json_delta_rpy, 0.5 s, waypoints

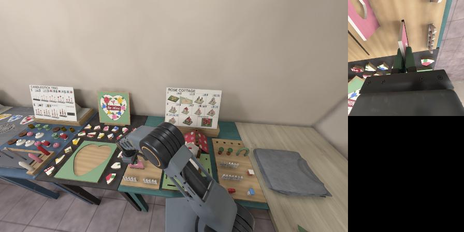R 382 391 96, -1 -1 -100, -99 15 0, 6. Base. Camera 24 163 766, 75 -3 -66, -4 -100 0

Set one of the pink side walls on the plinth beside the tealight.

{"arm": {"position": {"x": 1.7, "y": -148.5, "z": 77.0}, "rotation": {"roll": 0.1, "pitch": -0.1, "yaw": 33.4}, "grip": 0.00}}
